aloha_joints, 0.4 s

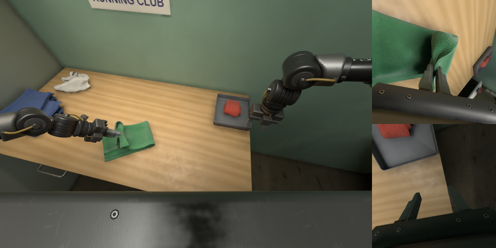R joints 99 47 -113 120 -73 -3 -3, 441 -312 1013, 0 0 -100, -26 -97 0, 60. L joints 71 73 -104 111 -30 5 -34, 440 341 940, 25 -56 -79, 32 -72 61, 8. Torso joints 849. Base. Head 0 57. Camera 120 0 1532, 54 0 -84, 0 -100 0
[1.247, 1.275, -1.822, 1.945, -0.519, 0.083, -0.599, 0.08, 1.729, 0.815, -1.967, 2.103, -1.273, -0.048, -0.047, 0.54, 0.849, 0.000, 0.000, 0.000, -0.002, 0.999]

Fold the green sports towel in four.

[1.195, 1.297, -1.833, 1.900, -0.444, 0.141, -0.661, 0.04, 1.729, 0.814, -1.967, 2.102, -1.273, -0.049, -0.048, 0.54, 0.849, 0.000, 0.000, 0.000, -0.002, 0.999]
